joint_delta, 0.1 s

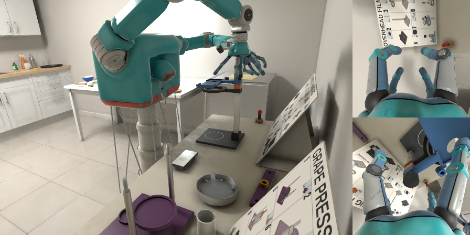R joints 128 28 -115 83 -42 66 147, 458 -25 292, 0 1 -100, -2 100 1, 126, tips 0 -70 124, 93 0 112, 0 71 124, -90 0 113. L joints 57 86 -56 121 -106 33 -99, 514 266 272, 65 -48 -59, -76 -49 -43, 56, tips 0 34 123, 35 0 123, 0 -35 123, -35 0 123. Torso joints 455. Base. Camera 579 -917 441, -39 86 -34, 92 39 -6

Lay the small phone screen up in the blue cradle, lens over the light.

Rt500498499i503500497m500502499r494500495 L500500500500500500500501t500499500i500500500m500500500r500500500 B500500500
